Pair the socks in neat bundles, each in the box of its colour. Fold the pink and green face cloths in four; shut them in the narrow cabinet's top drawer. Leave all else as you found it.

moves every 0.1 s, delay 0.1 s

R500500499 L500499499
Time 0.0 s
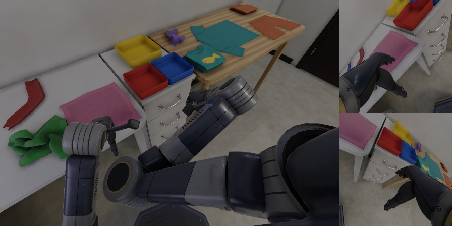C553 R523617336500600500465500594096t515488623i521606624m504606625r487607622l472604602e479594273 L449627318500600500535500406096t515512623i521394624m504394625r487393622l472396602e444632242 E479553

E509499
E532496
R501499499 E565492
L501500499 E597487
E622484
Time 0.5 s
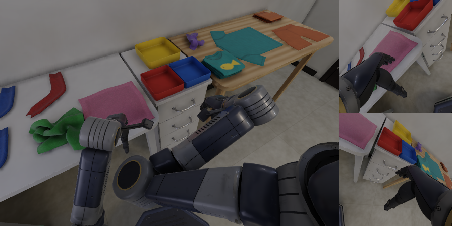C552 R541618330500600500482500598096t515488623i521606624m504606625r487607622l472604602e486594275 L464627325500600500518500402096t515512623i521394624m504394625r487393622l472396602e447632251 E489552

E635483
E635483
E620485
E593488
E557492
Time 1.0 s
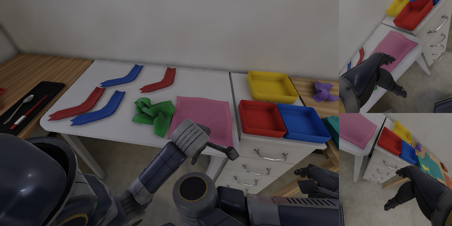C547 R594619280500600500549500587096t515488623i521606624m504606625r487607622l472604602e516596272 L532629324500600500451500413096t515512623i521394624m504394625r487393622l472396602e471634279 E529547

hold
hold
hold
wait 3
E501500
E516494
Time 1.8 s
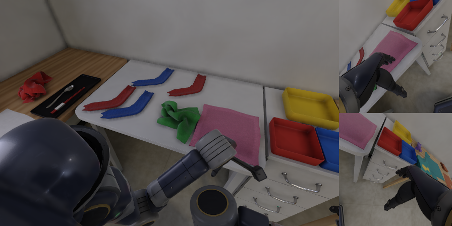C546 R600620265500600500561500579096t515488623i521606624m504606625r487607622l472604602e522596269 L545629318500600500439500421096t515512623i521394624m504394625r487393622l472396602e478634282 E537546

E544481
E578466
E607453
E622447
E621447
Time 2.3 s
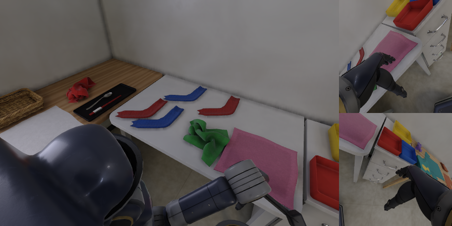C539 R605622235500600500581500559096t515488623i521606624m504606625r487607622l472604602e532599260 L567632301500600500419500441096t515512623i521394624m504394625r487393622l472396602e493637285 E553539

E603455
E570469
hold
hold
hold
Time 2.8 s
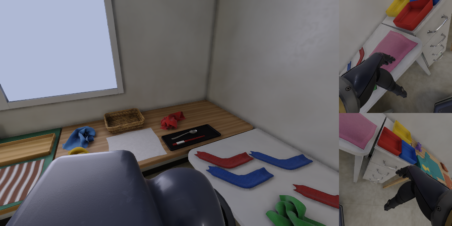C526 R595627181500600500599500513096t515488623i521606624m504606625r487607622l472604602e542603239 L593637258500600500401500487096t515512623i521394624m504394625r487393622l472396602e520642279 E582526

hold
hold
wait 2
E493503
E473508
E445516
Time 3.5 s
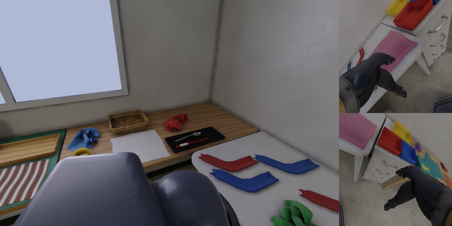C526 R595627181500600500599500513096t515488623i521606624m504606625r487607622l472604602e542603239 L593637258500600500401500487096t515512623i521394624m504394625r487393622l472396602e520642279 E582526

E414525
E386533
E363540
E348544
E342546
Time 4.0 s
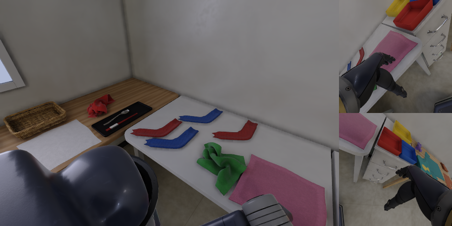C535 R605623239500600500578500563096t515488623i521606624m504606625r487607622l472604602e530600261 L564633304500600500422500437096t515512623i521394624m504394625r487393622l472396602e490638284 E551535

E344545
E355542
E374537
E399530
E431520
